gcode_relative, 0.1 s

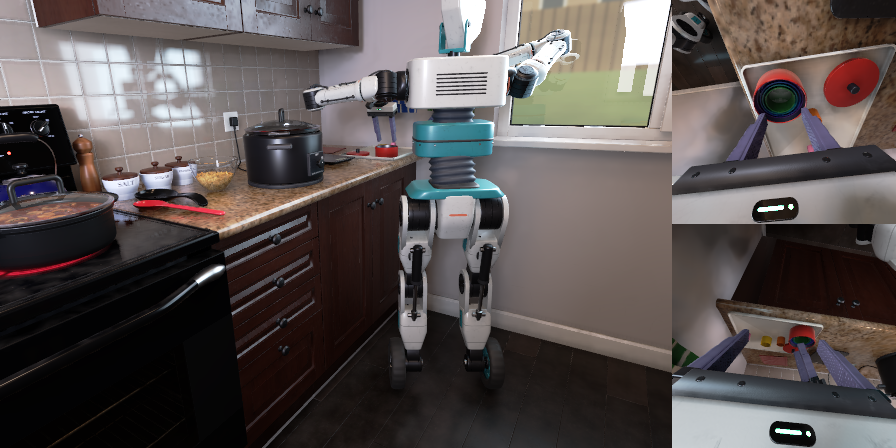R 367 -8 1084, 32 56 -77, -87 50 0, 128. L 409 212 999, 29 -17 -94, 50 87 0, 64. Base. Camera -1555 357 1226, 95 5 -31, 4 -100 -3

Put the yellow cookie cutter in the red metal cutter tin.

T2 G91 G1 X14.7 Y1.3 Z0.3
